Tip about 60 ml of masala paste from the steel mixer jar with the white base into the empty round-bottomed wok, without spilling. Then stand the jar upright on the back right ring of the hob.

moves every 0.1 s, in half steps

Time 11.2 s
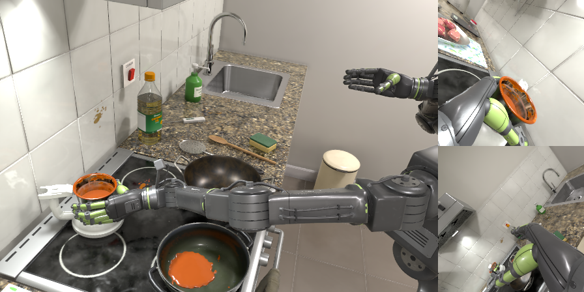C531 R609579482409508459459499591096t515488623i521606624m504606625r487607622l472604602e701620527 L431660435411515544544500590096t515521618i521384619m504385620r487384616l472387596e530620390

Lt500495503i500502501m500506504r500506504l500505504
Lt500489506i500501501m500512505r500512505l500510507
Lm500513503r500513504l500511507
Lt500498501m500512501r500511502l500504502
Lt501503498m500513500r500513501l500501500
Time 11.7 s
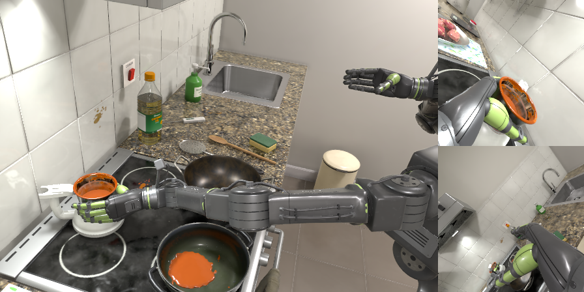C531 R609579482409508459459499591096t515488623i521606624m504606625r487607622l472604602e701620527 L431660436411516544544501590096t514516622i521385619m504401625r488400622l473396602e530620390

Lm500513501r500512500l499498499
Lt500491503i500506503m500501501r500498500l499497498
Lt500469506i500515505m500502500r500493500l500499499
Lt501452505i500522506m500508500r500494500l500501501
Lt502453501i500523505m500515499r500504500l500501501
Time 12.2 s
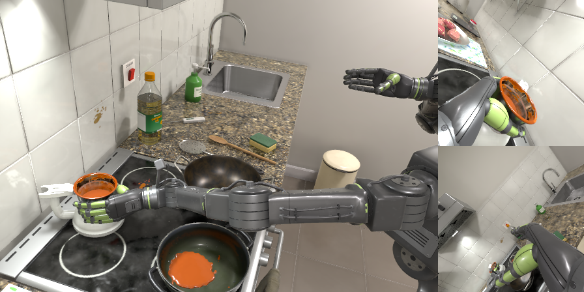C531 R609579482409508459459499591096t515488623i521606624m504606625r487607622l472604602e701620527 L431660436412515544545500590092t514505624i520393622m504403625r488400622l472393601e530620390

Lt502459500m500517499r500506501
Lm500518499l500505503
Lt502459500r500497500
Lt502458500i500518504r500499500
Li500517504m500516499r500503500
L502494498
L502484498r500502500
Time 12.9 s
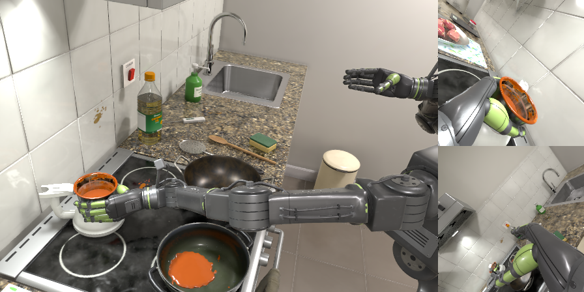C531 R609579482409508459459499591096t515488623i521606624m504606625r487607622l472604602e701620527 L431660436412516544545501589091t515505624i520395622m504404626r487404622l473395602e530620390

L504470497r500497499l499503502
L514446499
L522430499
L520446498
hold
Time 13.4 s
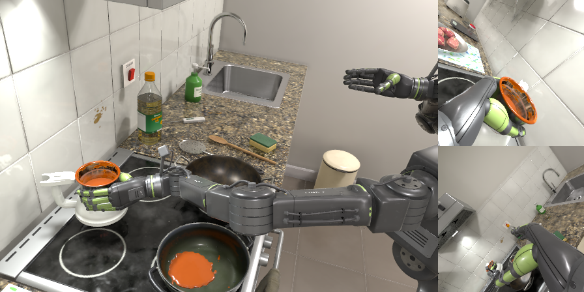C531 R609579482409508459459499591096t515488623i521606624m504606625r487607622l472604602e701620527 L434650435411516544544500590090t515505624i519395622m503404626r487401621l473396602e530616384

hold
hold
Lt501459500i502517504m501517499l498502501
hold
L507490496
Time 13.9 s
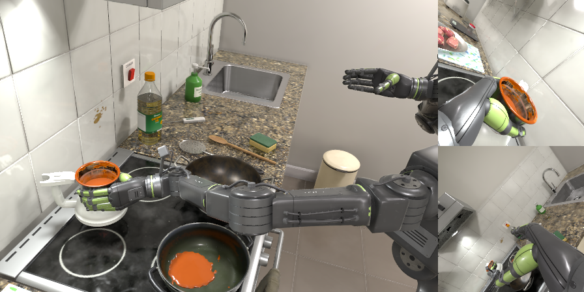C531 R608579482409508459459499591096t515488623i521606624m504606625r487607622l472604602e701620527 L434650436412516544544500590091t515505624i519395622m503404626r487401621l472396602e530616384

L507490494l498504502
hold
hold
hold
L518464507506504501500
L533436511515508501500t499459500i503516504m501516499l497504502
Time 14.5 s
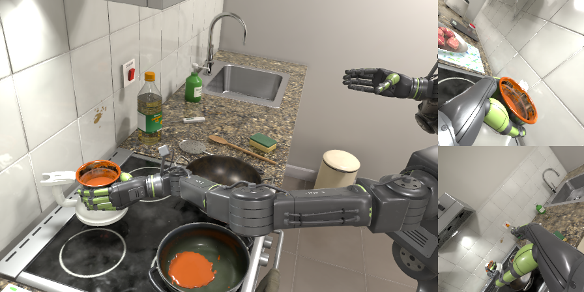C531 R608579482409508459459499591096t515488623i521606624m504606625r487607622l472604602e701620527 L435648436412515545545498589091t515505624i519395622m503405626r487401621l472396603e530615382

L546426515525510501500
L555436519531514500500
L563442528532516497500
L570448532532516497500
L579454537532516497500
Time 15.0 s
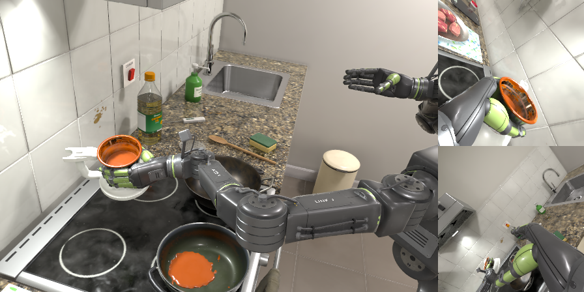C531 R609579482409508459459499591096t515488623i521606624m504606625r487607622l472604602e701620527 L450632443418503558555475580091t515505624i520395622m504405626r487401621l472396603e533612370

L586460539532518497500t502451499i500524506m501517498r500507501l500504502
L593464542532518497500
L595468544532520495500
L597476545533520493500i501527506m501517498r500505500l499504502
L598482547537520492500
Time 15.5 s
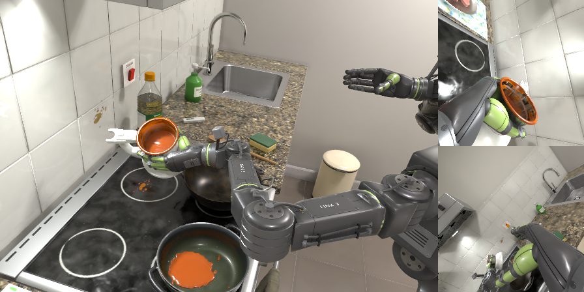C531 R609579482409508459459499591096t515488623i521606624m504606625r487607622l472604602e701621527 L471624453427489568564454561093t515507624i519393623m504405626r487406622l473397603e534611365

L598488547539520490500
Re498498500 L596492547541520489500m501517498r500506500l499504502e495494513
L591496544544520487500
L589498545548522484500
L584500540551522479500
